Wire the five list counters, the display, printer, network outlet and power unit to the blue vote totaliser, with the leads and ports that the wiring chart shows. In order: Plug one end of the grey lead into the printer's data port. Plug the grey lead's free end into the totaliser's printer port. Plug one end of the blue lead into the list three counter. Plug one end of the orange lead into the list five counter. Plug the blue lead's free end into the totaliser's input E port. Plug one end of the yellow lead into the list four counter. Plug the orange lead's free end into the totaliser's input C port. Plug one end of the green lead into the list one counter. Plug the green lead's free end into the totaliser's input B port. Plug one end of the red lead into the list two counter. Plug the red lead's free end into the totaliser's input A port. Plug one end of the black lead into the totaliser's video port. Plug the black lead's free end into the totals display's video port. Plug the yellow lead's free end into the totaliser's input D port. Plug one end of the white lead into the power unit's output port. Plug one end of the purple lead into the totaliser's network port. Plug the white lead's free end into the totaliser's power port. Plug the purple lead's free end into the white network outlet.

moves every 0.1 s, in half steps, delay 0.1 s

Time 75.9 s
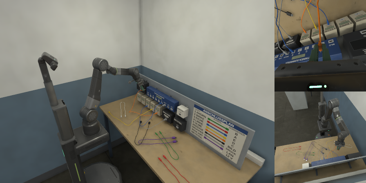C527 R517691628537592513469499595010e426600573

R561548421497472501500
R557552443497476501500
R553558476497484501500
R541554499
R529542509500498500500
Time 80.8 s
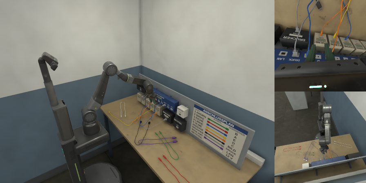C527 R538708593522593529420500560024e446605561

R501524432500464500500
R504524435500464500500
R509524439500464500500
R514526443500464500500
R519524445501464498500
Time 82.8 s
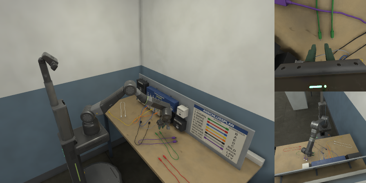C527 R552749548488593536406500466024e485639541

R498514499
R496532499
R496544499
R498544499
R498540499
R498528499
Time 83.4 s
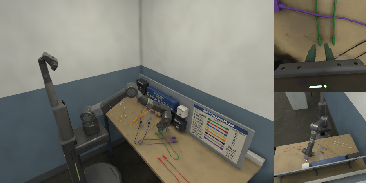C527 R552758547487593536406500466024e488644541

R496514500
R497502501
hold
hold
R498498499499500502476
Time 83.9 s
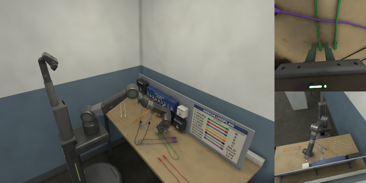C527 R552762547488593536406500466024e489647541

hold
hold
hold
R496496500
R497480501
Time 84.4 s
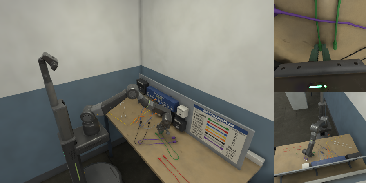C527 R552762547487593535406499466010e490647541

R497458501
R499428497504500500500
R500406494506504502500
R504396480507514503500
R508396469512522503500
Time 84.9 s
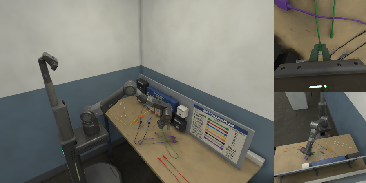C527 R552745546487591538405500469010e485639540

R512410458514530503500
R514428454516534504500
R513436451516536502500
R513436449517536500500
R513438449515536500500
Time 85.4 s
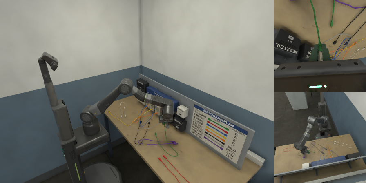C527 R556723533500585553400500500010e478630529

R514438448513536499500
R513438449510536497500
R513436449505536498500
R513438449505534498500
R514438448505536498500
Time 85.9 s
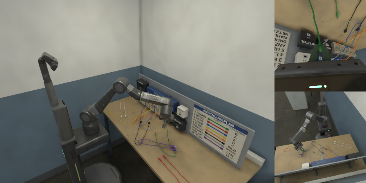C527 R560706519520579557406500534010e470623520

R514438448503536497500
R513436449503536497500
R513438449503536497500
R513438449503536497500
R514438448504536495500
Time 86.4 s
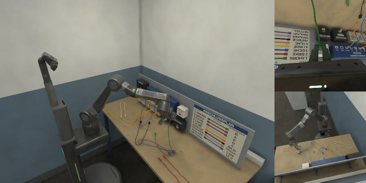C527 R565690504541576550423500564010e462617517

R514438448504536495500
R513438449504536495500
R513438449501536496500
R513436449501536496500
R513436449502536494500
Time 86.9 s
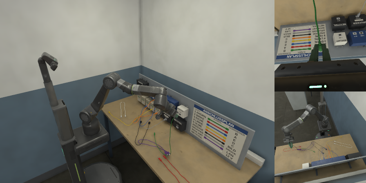C527 R569671488560573533453500588010e454611516

R513434451502536494500
R510428459501534492500
R497418492502524490500
R482410529503510488500
R471420564503494486500
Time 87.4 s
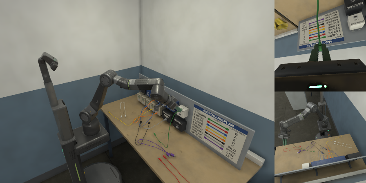C527 R571652481572567518475500597010e449608518

R463440589504480489500
R459452598503474493500
R460458602501470496500
R459458604500470500500
R459460604501468503500
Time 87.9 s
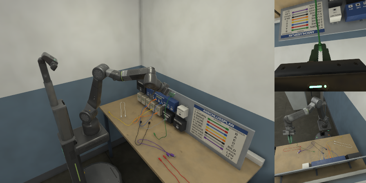C527 R562637506571561534457500590010e436599526

R458458602499468502500
R458458602500470500500
R457458603502470501500
R458458602503470499500
R463462595503470499500
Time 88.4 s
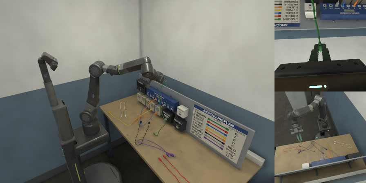C527 R551626535558562553433500574010e428595533

R464466587503472499500
R472474564503480499500
R481482542503488499500
R489490522501494498500
hold
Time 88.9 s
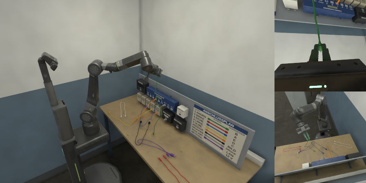C527 R545619553548560564420500560010e425594537

hold
hold
R490510513499500502500
R485526528497502503500
R475544548495504502500
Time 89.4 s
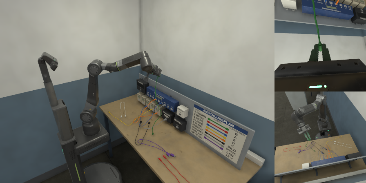C527 R543622556548561563420500561010e423594538

R466558564494506504500
R461568573491506505500
R460574574491506507500
R459574576493506508500
R459574576493506506500
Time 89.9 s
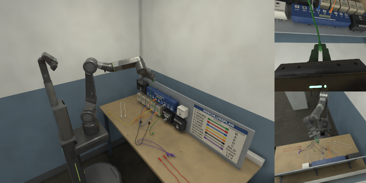C527 R535639573548567557424500565010e414591542

R459574576491506505500
R459574576491506507500
R461574577493506508500
R461574577493508506500
R459574576493508506500
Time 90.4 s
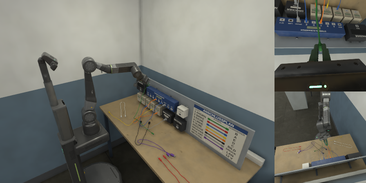C527 R525660595546574549428500569010e410591546

R459574576493506506500
R462574575493506508500
R462574575493506508500
R459574576495506507500
R459574576495506507500
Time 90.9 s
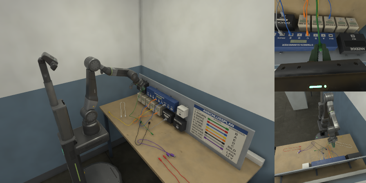C527 R515681617544580540433500574010e414592555

R460574574493506508500
R462574575493506508500
R462574575495506507500
R460576574495506507500
R460574574494506509500
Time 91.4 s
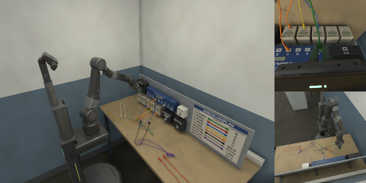C527 R505703639541586532437501578010e421598572

R460574574494506509500
R460574574495506507500
R461572573495506507500
R462572573496506509500
R462574573496506509500
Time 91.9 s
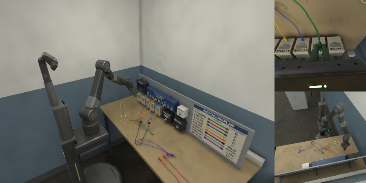C527 R494724660536590525442501582010e426609593

R470574570495506507500
R481572564496504505500
R499570551499502504500
R518564537
R523548524501500503500
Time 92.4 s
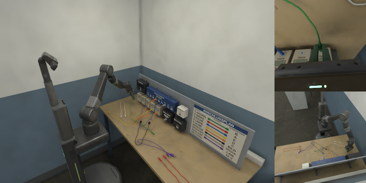C527 R491745678532593520446501584010e429626613

R521530513
R511514504
hold
hold
hold
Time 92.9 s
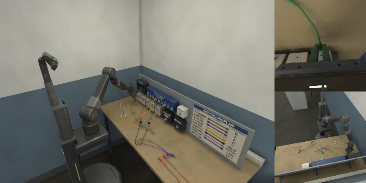C527 R494751681531593520446500584010e433633618

hold
hold
R501498496
hold
hold
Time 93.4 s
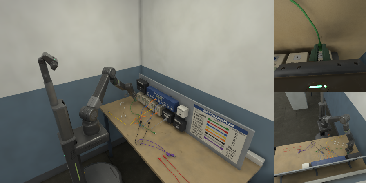C527 R494751681531593520446500584010e433633618

R500496496
hold
hold
R509498506
R517498511501502498500
R521500513
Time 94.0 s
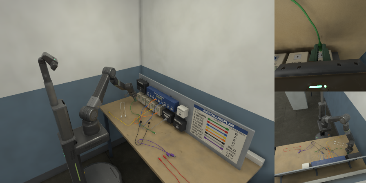C527 R495751682531593520446500584010e433634618

R519498512
R518498509
R518498509
R520498510
R522498511
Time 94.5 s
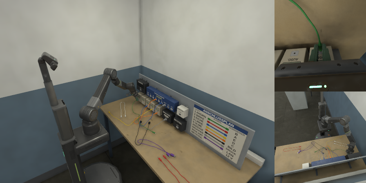C527 R500751685531593519446500584010e436637620

hold
hold
hold
R504498501
R497498497
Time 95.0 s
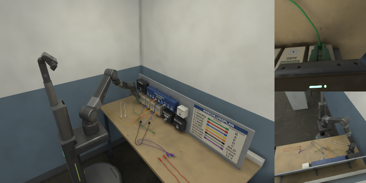C527 R502751686530593519446500584010e437639620

hold
R498496495
hold
hold
R498496495500500500514
hold
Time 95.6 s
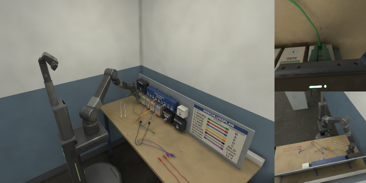C527 R502751686532593520446500584010e436638620

hold
hold
hold
hold
R495490496
R488472491
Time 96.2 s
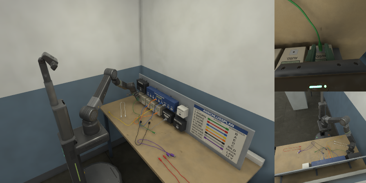C527 R501751685532593520446500584024e436638620

R480454475500502500500
R472442450500506500500
R478446425500514500500
R496462402500522500500
R510474388500526500500
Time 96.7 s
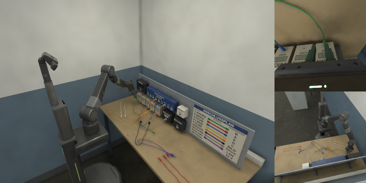C527 R496738673533593518453500588024e431622608

R514478383500528500500
R513480385500528500500
R513480385500528500500
R513480385500530500500
R513478385500530500500
